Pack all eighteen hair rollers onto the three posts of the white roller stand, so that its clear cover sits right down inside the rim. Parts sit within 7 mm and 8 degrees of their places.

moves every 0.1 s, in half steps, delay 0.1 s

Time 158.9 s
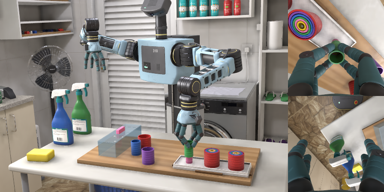C512 R434564730500600500561500421112t519434631i519566631m481566631r481434631e419530802 L540622582498600500405499469004t519511630i519490630m481488630r481514631e591551637

L501524504
Lt499493497i501512494m501513494r501485493
hold
hold
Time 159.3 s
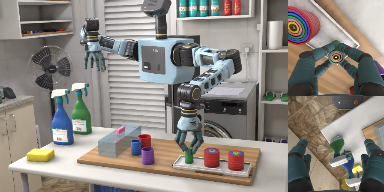C512 R434564730500600500561500421112t519434631i519566631m481566631r481434631e419530802 L540627582498600500405498469004t519511630i519490630m481488630r481514631e590552637

hold
L501496502t499497499i501506498m501507498r501492497
L501494502t501500500i500500501m500501500r500500501
L501484502t500502500i500498500m500498500r500502500
L501472502t500504500i500496500m500496500r500504500
L499452503t499511500i500488499m500489499r500510499
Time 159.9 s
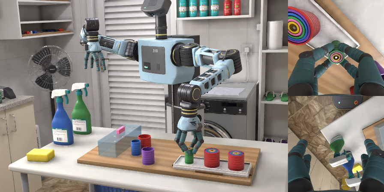C512 R434564730500600500561500421112t519434631i519566631m481566631r481434631e419530802 L540627582498600500405498469007t520512630i519488631m481487631r481515631e591552637

L494438506t499522500i500477500m500479500r500520499
L466438524500508500500i500481500m500482500r500517499
L435448546500514500500t499510500i500489500m500490500r500509500
L406466564499520498500i500497500m500498500r500502500
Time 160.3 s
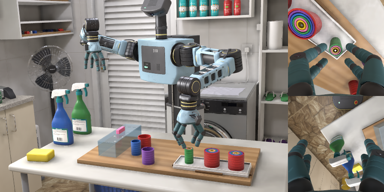C512 R434564730500600500561500421112t519434631i519566631m481566631r481434631e419530802 L539619583498600500405498469043t519531630i519471631m481470631r481531631e592551638

L388478574499524498500t500499501r500499501
L380490581499526498500m500501501
L379494584500526500500
L379496584500524500500e436500469
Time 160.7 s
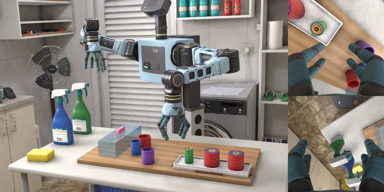C512 R434564730500600500561500421112t519434631i519566631m481566631r481434631e419530802 L523615593499600499402499481048t519533631i519468631m481468631r481533631e587551635

L379498584502524499500e428500470
L378504582500524500500e417498469
L380510581500526500500
L391522576500526500500
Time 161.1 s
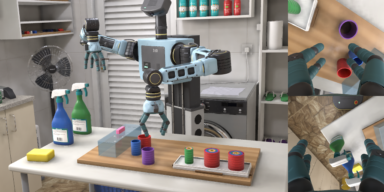C512 R434564730500600500561500421112t519434631i519566631m481566631r481434631e419530802 L505615605500600500400500493048t519532631i519468631m481468631r481532631e577551631

L406534564500524500500
L436542547500522500500
L462540530500518500500
L482528517501512502500
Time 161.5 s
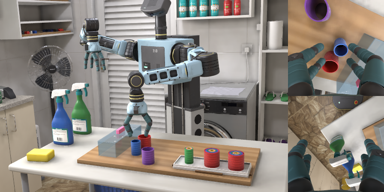C512 R434564730500600500561500421112t519434631i519566631m481566631r481434631e419530802 L490619616500600500400501506048t519532631i519468631m481468631r481532631e565552628

hold
L499506503
L501502502
hold
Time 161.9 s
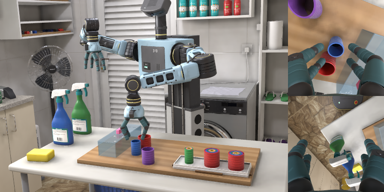C512 R434564730500600500561500421112t519434631i519566631m481566631r481434631e419530802 L488623618500600500401500512048t519532631i519468631m481468631r481532631e562554628

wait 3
L503498501
hold
hold
L503516501t500495500i500505501m500505500r500495500
L503532501
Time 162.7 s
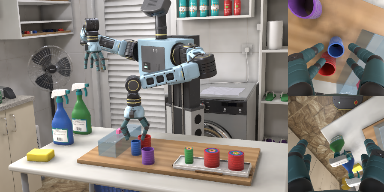C512 R434564730500600500561500421112t519434631i519566631m481566631r481434631e419530802 L488623618500600500401500512048t519532631i519468631m481468631r481532631e563554628

L503540501t500495500i500505500m500505500r500495500
L503536501t500495500i500505500m500506500r500494500
L503524501t500494500i500506500m500506500r500494500
Lt500494500m500506500r500494500
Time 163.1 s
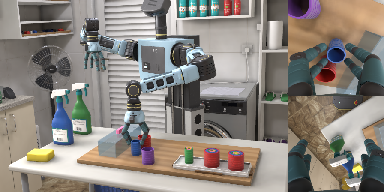C512 R434564730500600500561500421112t519434631i519566631m481566631r481434631e419530802 L488629617500600500401500512035t519526631i519474631m481475631r481526631e562555628

Lt500494500i500505500m500506500r500494500
Lt500494500i500506500m500506500r500494500
Lt500497500i500506500m500501500r500494500
L501496502t500500499i500503500r500500499
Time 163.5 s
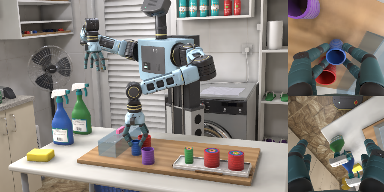C512 R434564730500600500561500421112t519434631i519566631m481566631r481434631e419530802 L488630617500600500401500512024t519520632i519480632m481479632r481521632e562556628

L501482502t500495498i500506497m500509497r500493497
L503462501t500491497i500512495m500516495r500487495
L511432496500502500500t500487496i500517493m500520493r500481493
L521408488500504500500t500489496m500518493
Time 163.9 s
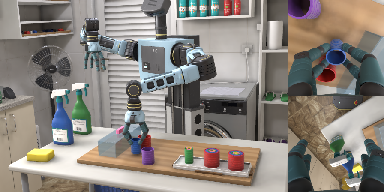C512 R434564730500600500561500421112t519434631i519566631m481566631r481434631e419531802 L488627617500600500401500512020t519518631i519482631m481481631r481520631e562555628

L542400475
L565402461500504500500
L587420447499504498500t499491497r500483494
L604442434501504497500
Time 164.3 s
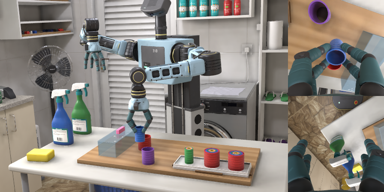C512 R434564730500600500561500421112t519434631i519566631m481566631r481434631e419530802 L494612613499600500401499513018t519517630i519482630m481481631r481519631e568552629

L615464429501504497500
L618480425502504499500
L622490424500506500500
L622496424
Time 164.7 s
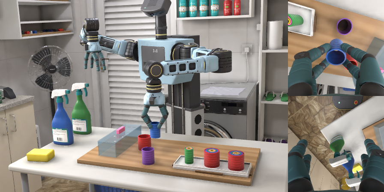C512 R434564730500600500561500421112t519434631i519566631m481566631r481434631e419531802 L511607602499600500401499516018t519517630i519482630m481481631r481519631e580550632

L622500424499504498500
L618502425499504498500
L608508433499504498500
L592512443497504499500
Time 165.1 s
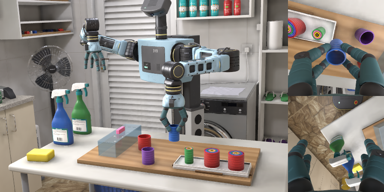C512 R434564730500600500561500421112t519434631i519566631m481566631r481434631e419531802 L529607589499600501402499518018t519517630i519482630m481481631r481519631e589550636

L569518459497504499500
L544518474
L523514488
hold
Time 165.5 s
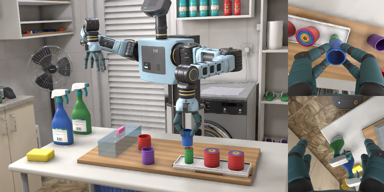C512 R434563730500600500561500421112t519434631i519566631m481566631r481434631e419531802 L539610582500600500402500520018t519517630i519482630m481481631r481519631e592550638

L504502501
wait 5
L499498504
hold
hold
hold
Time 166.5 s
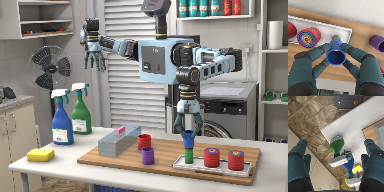C512 R434564730500600500561500421112t519434631i519566631m481566631r481434631e419531802 L540610582500600500402500520018t519517630i519482630m481481631r481519631e592550638

L499502503503500497500
L497508503504500494500
L497516503
L497526503i501514495m501518493r501483494
L499538503
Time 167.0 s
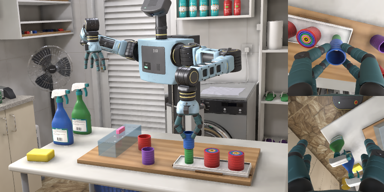C512 R434564730500600500561500421112t519434631i519566631m481566631r481434631e419531802 L539612582502600502402502520018t519517630i519482630m481481631r481519631e591550637

L501550502
L501560504
L501564504
L501556504
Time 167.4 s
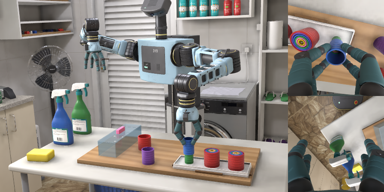C512 R434564730500600500561500421112t519434631i519566631m481566631r481434631e419531802 L539619582503600502402502520018t519517630i519482630m481481631r481519631e589551636

L501540502
L501524502
hold
Lt499492498i501514495m501518493r501482494
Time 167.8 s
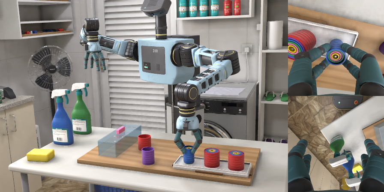C512 R434564730500600500561500421112t519434631i519566631m481566631r481434631e419531802 L539626582503600502402502520018t519517630i519482630m481481631r481519631e588552636

Li501514495m501518493r501482494
Li501514495m501518493r501482494
Li501514495m501518492r501482493
Lt499493498i501511497m501514495r501487496
L501496504t500498499i500504499m500505499r500495499
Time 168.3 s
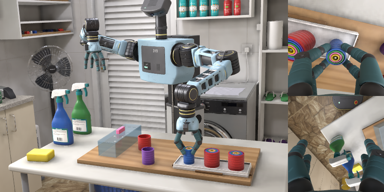C512 R434564730500600500561500421112t519434631i519566631m481566631r481434631e419531802 L539627582502600502402502520019t519517631i519482630m481481631r481519631e588553636

L501494504t500501500i500499500m500499500r500501500
L501484504t500503500i500497500m500497500r500503500
L501472502t500505500i500495500m500495500r500505500
L501452502t499518500i500482500m500484499r500517499
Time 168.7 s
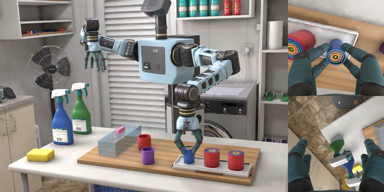C512 R434564730500600500561500421112t519434631i519566631m481566631r481434631e419531802 L539626582502600502402502520024t519520631i519480631m481478632r481522632e588552636

L493438504500502500500t499519500i500483500m500483499r500517499
L460438514t499513500i500487500m500488499r500512499
Re499502498 L423448522501504502500t500504500m500495500r500504500e466492482
L388466530501506502500i500498500
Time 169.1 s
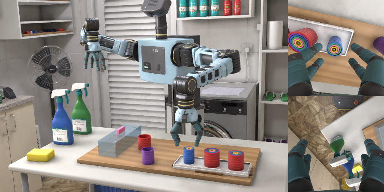C512 R434563730500600500561500421112t519434631i519566631m481566631r481434631e419531802 L537618583502600502402502521057t518537631i519464631m481463631r481537631e589551636

L369480532499508503500
L361492537498508501500
L361504537499508503500
L373520535497506503500
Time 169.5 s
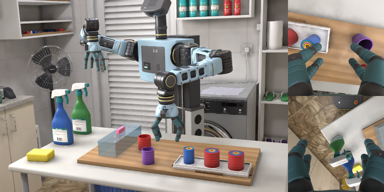C512 R434564730500600500561500421112t519434631i519566631m481566631r481434631e419531802 L517615587502600501403502525058t519537631i519463631m481463631r481537631e580551632

L392536531497506503500
L426544523497506503500
L457542515499506503500
L482528508
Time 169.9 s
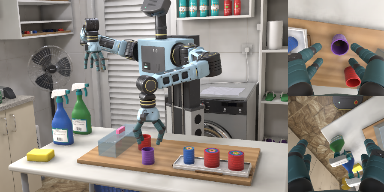C512 R434564730500600500561500421112t519434631i519566631m481566631r481434631e419531802 L501620592501600500404501528058t519537631i519463631m481463631r481537631e568552629

L493516504
hold
hold
hold
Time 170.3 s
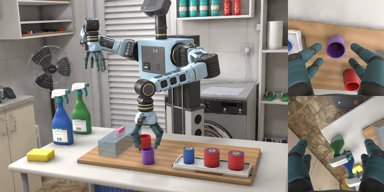C512 R434564730500600500561500421112t519434631i519566631m481566631r481434631e419531802 L500623592500600500404500529058t519537631i519463631m481463631r481537631e566554629

hold
L503514501t500495500i500505500m500505500r500495500
L503530503
L503538503t500495500i500505500m500505500r500495500
L503536503t500495500i500505500m500505500r500495500
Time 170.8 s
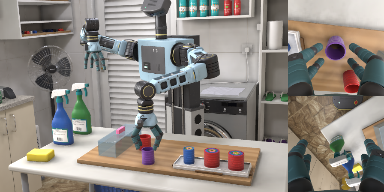C512 R434564730500600500561500421112t519434631i519566631m481566631r481434631e419531802 L500626592500600500404500529050t519533631i519467631m481466631r481534631e566554629

L501524502t500495500i500505500m500505500r500495500
Lt500495500i500505500m500505500r500495500
Lt500495500i500505500m500505500r500495500
Lt500495500i500505500m500505500r500494500
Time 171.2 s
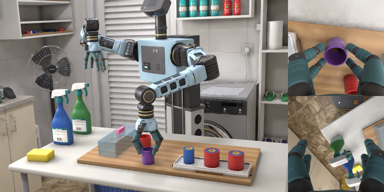C512 R434564730500600500561500421112t519434631i519566631m481566631r481434631e419531802 L500630592500600500404500529040t519528631i519472631m481471631r481529631e565556629

Lt500495500i500505500m500506500r500494500
L501494502t500497500i500505500m500506500r500494500
L501480502t500497499i500504499m500505499r500496499
L503462501t500493498i500511497m500511497r500489497
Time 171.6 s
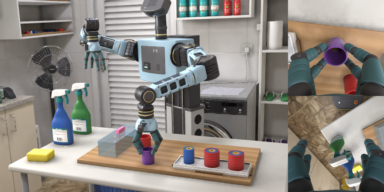C512 R434564730500600500561500421112t519434631i519566631m481566631r481434631e419531802 L500629592500600500404500529033t519524632i519475632m481474632r481525632e565556629

L511432501498502501500t500489496i500517494m500517494r500483494
L523408499500504500500m500517494r500483494
L548394492
L573398485500506500500
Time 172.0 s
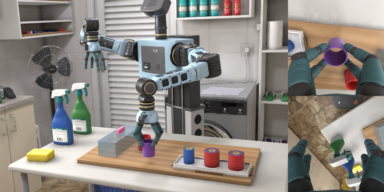C512 R434564730500600500561500421112t519434631i519566631m481566631r481434631e419531802 L502620592500600500405500530030t519523630i519476631m481476631r481524631e568553629

L600418478500506500500
L620442474500506500500
L634468471502506499500
L638486470502506499500
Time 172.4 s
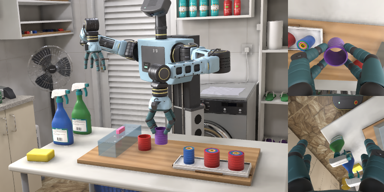C512 R434564730500600500561500421112t519434631i519566631m481566631r481434631e419531802 L516608588499600499406499533030t519523630i519476631m481476631r481524631e578550631

L628502473501506497500
L609512477499506498500
L579518483
L550520491499504498500
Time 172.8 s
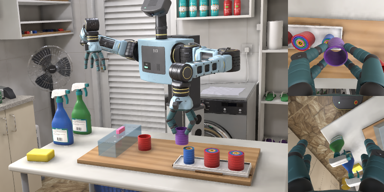C512 R434563730500600500561500421112t519434631i519566631m481566631r481434631e419531802 L535608583499600500407499536030t519523630i519476631m481476631r481523631e589550636

L527514497
hold
hold
hold
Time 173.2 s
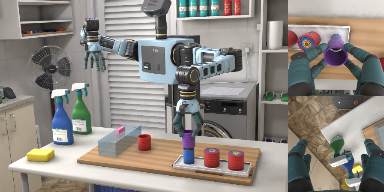C512 R434564730500600500561500421112t519434631i519566631m481566631r481434631e419531802 L539610582500600500407500537030t519523630i519476631m481476631r481524631e592550638

hold
L499504504502500499500
L499510504
L499518504
L499524503
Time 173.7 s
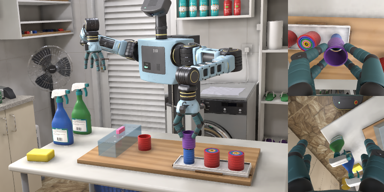C512 R434564730500600500561500421112t519434631i519566631m481566631r481434631e419531802 L539611582500600501407500537030t519523630i519476631m481476631r481524631e592550638

L499538503
L501550502
L501560502
L501564502
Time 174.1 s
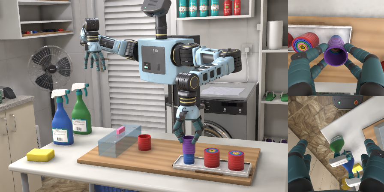C512 R434564730500600500561500421112t519434631i519566631m481566631r481434631e419531802 L539617582501600501407500537030t519523630i519476631m481476631r481523631e591551637

L501554502
L501542502
hold
hold
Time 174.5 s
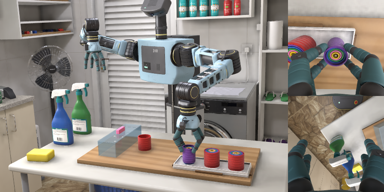C512 R434564730500600500561500421112t519434631i519566631m481566631r481434631e419531802 L539626582501600501407500537030t519523630i519476631m481476631r481523631e589552636

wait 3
Lt500495499i500508498m500508498r500492498
L501494502t499500500i500501500m500499500r500501500
L501484504t500502500i500498500m500498500r500502500
L501472504t500504500i500496500m500496500r500504500
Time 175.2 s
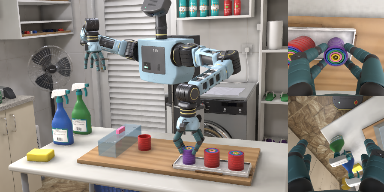C512 R434564730500600500561500421112t519434631i519566631m481566631r481434631e419531802 L539627582500600501407500537032t519523631i519475631m481475631r481524631e589552636

L499452504t500511500i500490500m500490500r500510500
L494438508t500519500i500481500m500481500r500519500
L472438535t500514500i500486500m500486500r500514500
L444448566i500492500m500492500
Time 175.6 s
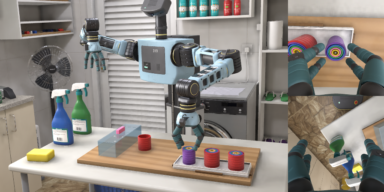C512 R434564730500600500561500421112t519434631i519566631m481566631r481434631e419531802 L539621582500600501407500537052t519534631i519466631m481466631r481533631e591551637

L420466593
L408480608
L402490616
L399496619
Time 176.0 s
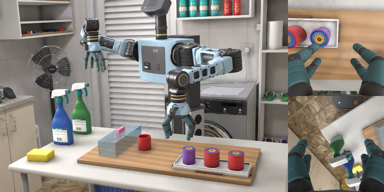C512 R434564730500600500561500421112t519434631i519566631m481566631r481434631e419531802 L530615593500600500407500537067t519542631i519459631m481458631r481542631e591551637

Re500500500 L399498619e461498478
L399500619
L399504619501500502500
L401510617
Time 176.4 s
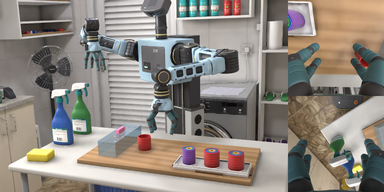C512 R434564730500600500561500421112t519434631i519566631m481566631r481434631e419531802 L515614611501600500407501537067t519542631i519458631m481458631r481542631e587551635

L410524607
L422536592
L447544567
L468542543
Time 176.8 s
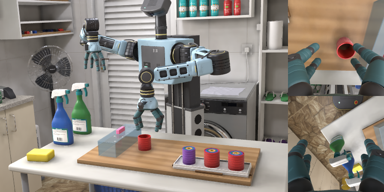C512 R434564730500600500561500421112t519434631i519566631m481566631r481434631e419531802 L501617627500600500407501537067t519542631i519458631m481458631r481542631e576552631

L486530522
hold
L499506504
hold
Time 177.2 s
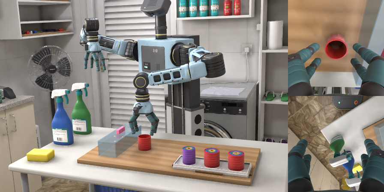C512 R434564730500600500561500421112t519434631i519566631m481566631r481434631e419531802 L497623633500600500407500537067t519542631i519458631m481458631r481542631e572553630

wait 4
L503500501
hold
hold
L503516501t500494500i500505500m500504500r500495500
L503532501498500501500
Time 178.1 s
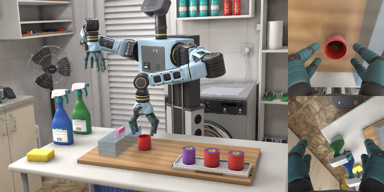C512 R434564730500600500561500421112t519434631i519566631m481566631r481434631e419531802 L497623633500600500407500537067t519542631i519458631m481458631r481542631e572553630

L503540501i500505500m500504500r500495500
L503536501t500495500i500505500m500505500r500495500
L501524502t500495500i500505500m500505500r500495500
L503514501t500495500i500505500m500505500r500495500
